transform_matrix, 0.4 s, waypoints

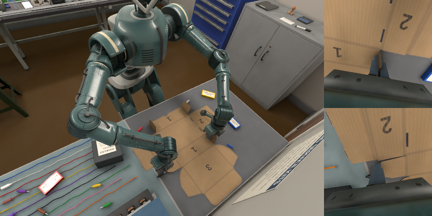R 462 -292 18, -1 -2 -100, 22 97 -2, 0. L 539 1 20, 1 0 -100, 23 97 1, 2. Base. Camera 589 -535 813, -35 49 -79, 74 67 9
right matrix: -0.975 0.222 -0.009 0.462 0.222 0.975 -0.020 -0.292 0.005 -0.021 -1.000 0.018; gripper: 0.000
left matrix: -0.974 0.227 0.008 0.539 0.227 0.974 0.003 0.001 -0.007 0.005 -1.000 0.020; gripper: 0.002
base: 0.000 0.000 0.000

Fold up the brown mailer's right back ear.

right matrix: -0.975 0.220 -0.004 0.468 0.220 0.975 -0.006 -0.270 0.003 -0.007 -1.000 0.056
left matrix: -0.973 0.230 0.006 0.539 0.230 0.973 0.000 0.001 -0.006 0.001 -1.000 0.013; gripper: 0.000
